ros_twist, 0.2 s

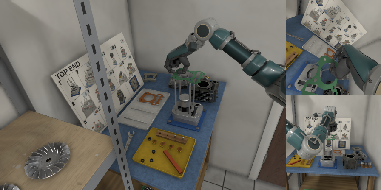R 441 -501 1023, 3 -3 -100, 100 -4 3, 1, tips 18 34 107, 19 56 108, 6 44 66, -10 41 59, -21 40 54. Base. Camera 206 216 1443, 41 -72 -57, -90 -43 -10

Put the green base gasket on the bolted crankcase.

twist: {linear: {x: 0.002, y: 0.013, z: -0.019}, angular: {x: 0.00, y: 0.00, z: 0.00}}
gripper: {position: 0.000}
thumb: {thumb_x: 0.000, thumb_y: 0.000, thumb_z: 0.000}
index: {index_x: 0.000, index_y: 0.000, index_z: 0.000}
middle: {middle_x: 0.000, middle_y: 0.000, middle_z: 0.000}
ring: {ring_x: 0.000, ring_y: 0.000, ring_z: 0.000}
little: {little_x: 0.000, little_y: 0.000, little_z: 0.000}
cmd_vel: {linear: {x: 0.000, y: 0.000}, angular: {z: 0.00}}
